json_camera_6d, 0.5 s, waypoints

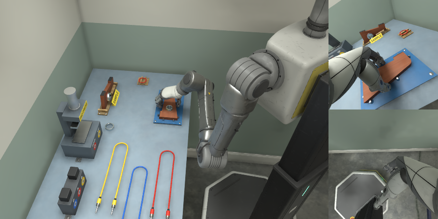R 722 150 1623, -57 80 19, 41 7 91, 104, tips 9 -10 133, 25 112 135, 6 113 135, -11 113 131. L 27 -31 1487, 2 58 82, 99 11 -11, 67, tips 12 -9 134, 25 -92 136, 7 -92 136, -11 -93 132. Base. Camera 1904, 0 -69 -72
{"right": {"position": [0.722, 0.150, 1.623], "rotation": [-0.712, -0.601, 0.363, 0.405, 0.069, 0.912], "gripper": 0.104, "thumb": [0.009, -0.010, 0.133], "index": [0.025, 0.112, 0.135], "middle": [0.006, 0.113, 0.135], "ring": [-0.011, 0.113, 0.131]}, "left": {"position": [0.027, -0.031, 1.487], "rotation": [0.153, -0.809, 0.568, 0.988, 0.111, -0.108], "gripper": 0.067, "thumb": [0.012, -0.009, 0.134], "index": [0.025, -0.092, 0.136], "middle": [0.007, -0.092, 0.136], "ring": [-0.011, -0.093, 0.132]}, "base": [0.000, 0.000, 0.000]}

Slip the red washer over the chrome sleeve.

{"right": {"position": [0.722, 0.150, 1.623], "rotation": [-0.713, -0.601, 0.362, 0.406, 0.068, 0.911], "gripper": 0.104, "thumb": [0.009, -0.010, 0.133], "index": [0.025, 0.112, 0.135], "middle": [0.007, 0.113, 0.135], "ring": [-0.011, 0.113, 0.131]}, "left": {"position": [0.027, -0.052, 1.465], "rotation": [0.154, -0.809, 0.568, 0.988, 0.112, -0.108], "gripper": 0.080, "thumb": [0.011, -0.003, 0.134], "index": [0.025, -0.099, 0.135], "middle": [0.007, -0.099, 0.136], "ring": [-0.011, -0.099, 0.131]}, "base": [0.000, 0.000, 0.000]}
